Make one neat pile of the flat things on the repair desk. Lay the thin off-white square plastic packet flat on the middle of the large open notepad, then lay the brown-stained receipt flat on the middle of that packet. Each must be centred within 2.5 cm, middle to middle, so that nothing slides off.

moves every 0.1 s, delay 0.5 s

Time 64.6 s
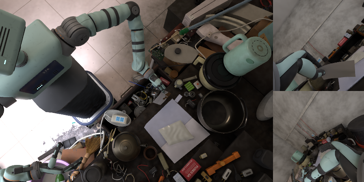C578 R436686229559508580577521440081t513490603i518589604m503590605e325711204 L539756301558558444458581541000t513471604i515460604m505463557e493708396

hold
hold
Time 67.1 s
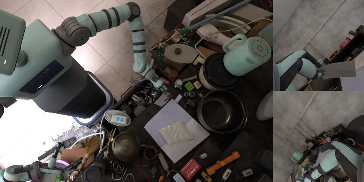C578 R436686229559509580577521440081t513490603i518589604m503590605e325711204 L540753300559557443459582539000t513471604i515460604m505463557e494708395

hold
hold
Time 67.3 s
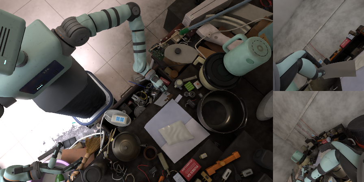C578 R436686229559509580577521440081t513490603i518589604m503590605e325711204 L540753300559557443459582539000t513471604i515460604m505463557e494708395

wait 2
L499499499
L501499493
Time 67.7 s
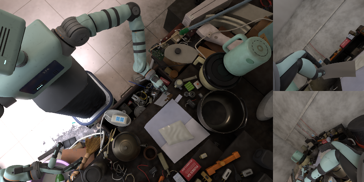C578 R436686229559509580577521440081t513490603i518589604m503590605e325711204 L540753300559557443459582539000t512471604i515460604m505463557e494708395

L505498485
L508498476
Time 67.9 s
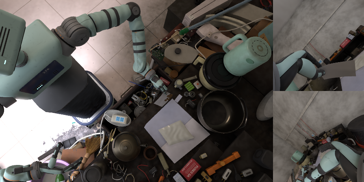C578 R436686229559509580577521440081t513490603i518589604m503590605e325711204 L540753300559557443459582539000t512471604i515460604m505463557e494708395

L510498469500500499500
L513498463499500499500
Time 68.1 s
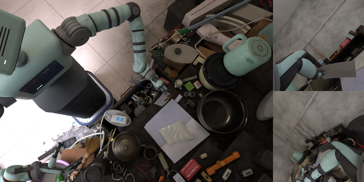C578 R436686229559509580577521440081t513490603i518589604m503590605e325711204 L540753299559557443459582539000t512471604i515460604m505463557e494708395

L515498458499500499500
L515499456
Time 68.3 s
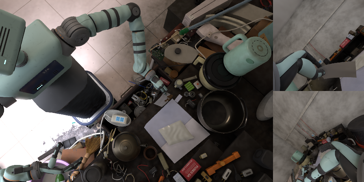C578 R436686229559509580577521440081t513490603i518589604m503590605e325711204 L541753298559557442459582539000t512471604i515460604m505463557e494709394

L515500455499500499500
L515502456
